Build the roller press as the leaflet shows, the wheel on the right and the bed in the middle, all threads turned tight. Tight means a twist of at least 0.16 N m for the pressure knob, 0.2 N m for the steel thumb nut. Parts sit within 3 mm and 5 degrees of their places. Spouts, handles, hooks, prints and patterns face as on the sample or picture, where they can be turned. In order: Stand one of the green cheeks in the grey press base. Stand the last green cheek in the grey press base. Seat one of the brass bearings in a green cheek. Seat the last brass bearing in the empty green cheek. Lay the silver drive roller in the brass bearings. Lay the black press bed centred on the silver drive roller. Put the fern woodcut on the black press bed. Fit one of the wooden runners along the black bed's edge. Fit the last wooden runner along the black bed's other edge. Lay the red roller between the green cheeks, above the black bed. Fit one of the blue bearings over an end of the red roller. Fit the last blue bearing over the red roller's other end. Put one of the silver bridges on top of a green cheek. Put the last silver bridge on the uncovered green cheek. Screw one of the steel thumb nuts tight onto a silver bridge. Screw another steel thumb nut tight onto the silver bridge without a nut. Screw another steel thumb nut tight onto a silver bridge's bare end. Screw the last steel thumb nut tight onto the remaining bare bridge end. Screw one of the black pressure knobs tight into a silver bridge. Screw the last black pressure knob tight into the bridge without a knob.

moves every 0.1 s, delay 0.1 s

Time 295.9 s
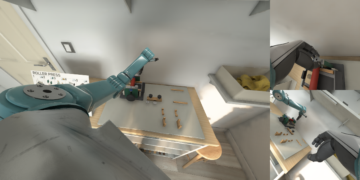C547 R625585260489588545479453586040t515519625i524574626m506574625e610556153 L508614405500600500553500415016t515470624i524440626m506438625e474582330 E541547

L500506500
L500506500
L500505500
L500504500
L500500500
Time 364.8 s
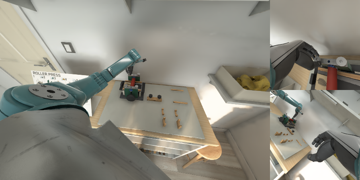C547 R625586260489588545479453586040t515519625i524574626m506574625e610556153 L488616407500600500553500415016t516470624i524438625m506439624e451580334 E541547

hold
hold
L500500500501510500500
L499500500501522501500
L499500500500538501500
L499501501499552500500
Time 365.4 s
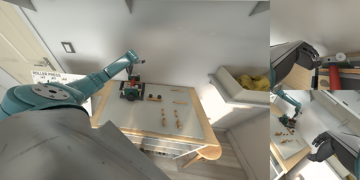C547 R625586260489588545479453586040t515519625i524574626m506574625e610556153 L488616407499600501525501403016t516470624i524438625m506439625e442579333 E541547

L499501500499558500500
L499500500500557500500
L500500500500553500500e479480502
L499500500500549499500t499486496m500504499
L499500501500547499500
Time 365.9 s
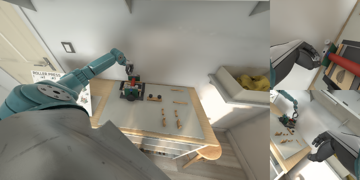C547 R625586260489588545479453586040t515519625i524574626m506574625e610556153 L488616407499600500433500425016t516469624i524437625m506438625e428571333 E541547

L499500501500547500500
L499501501500547500500
L500500500500536500500
L501500500500518500500
hold
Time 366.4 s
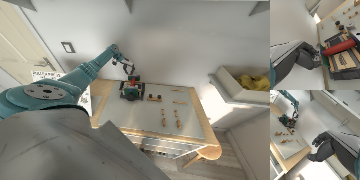C547 R625586260489588545479453586040t515519625i524574626m506574625e610556153 L488616407500600501402500482016t516469624i524437625m506438625e441568339 E541547

L500500500
hold
Lt500491497i499507498m500503499
L500500501t500497499i500502499m500501499
L498500504t500501500i500499500m500499500
L492500511t500501500i500498500m500498500
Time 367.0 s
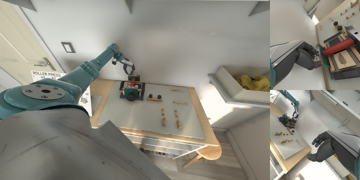C547 R625586260489588545479453586040t515519625i524574626m506574625e610556153 L488616408500600501402500482018t516470624i525436625m506438625e442567339 E541547

L487501513500499500500t500502500i499499500m500498500
L490501497i499501499m500497500
L496501480t500502500m500498500
L503501472i499506499
L514501477i499509499
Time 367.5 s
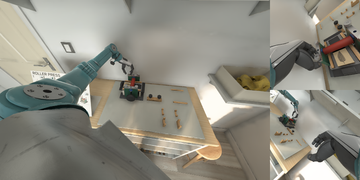C547 R625586260489588545479453586040t515519625i524574626m506574625e610556153 L486616406500600502402500481028t516472624i525429626m506429626e439568338 E541547

L518502492499500501500m501508498
L515501516499499500500i500501500
L504500530i500499500m500501500
L490499529t498499500i500498500m500499500
L483500519501499500500t492493499
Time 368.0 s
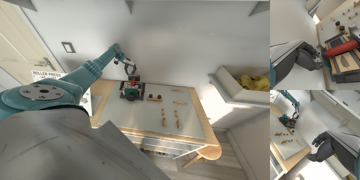C547 R625586260489588545479453586040t515519625i524574626m506574625e610556153 L489616412500600500402500480027t518477625i524435625m506435625e449564342 E541547

L485501499
L487500485t499499500
L494499477
L506501470
L515501475i500510498
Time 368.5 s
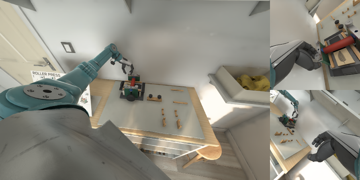C547 R625586260489588545479453586040t515519625i524574626m506574625e610556153 L486616407500600501402500479029t515473624i524427626m506431626e440568338 E541547

L519502492499500500500i500506499
L515500514500499499500i500501500m500504499
L504500527m500501500
L493500530500499500500
L485500519t493494499i500499500m500499500
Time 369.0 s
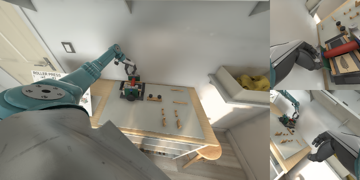C547 R625586260489588545479453586040t515519625i524574626m506574625e610556153 L490617409499600500403500478029t520479626i524435625m506434625e443568339 E541547

L481500502t496493498
L484500485t499498499
L495499471500499500500
L509501470e466512485
L518501478t501501501i500509499
